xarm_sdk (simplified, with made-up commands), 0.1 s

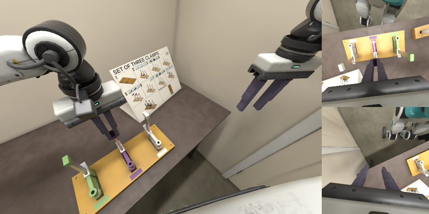R 339 -370 1068, 0 0 -100, 15 99 0, 50. L 366 93 1019, 1 0 -100, -44 90 0, 12. Base. Camera 149 -18 1336, 68 -15 -72, -22 -97 0
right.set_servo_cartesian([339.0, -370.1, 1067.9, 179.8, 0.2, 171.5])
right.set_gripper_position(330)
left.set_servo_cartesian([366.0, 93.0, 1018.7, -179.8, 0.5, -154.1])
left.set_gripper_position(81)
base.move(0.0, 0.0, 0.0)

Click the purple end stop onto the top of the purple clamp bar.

right.set_servo_cartesian([338.9, -370.2, 1068.0, 179.8, 0.2, 171.5])
left.set_servo_cartesian([365.4, 93.0, 1018.6, -179.8, 0.4, -154.1])
left.set_gripper_position(187)
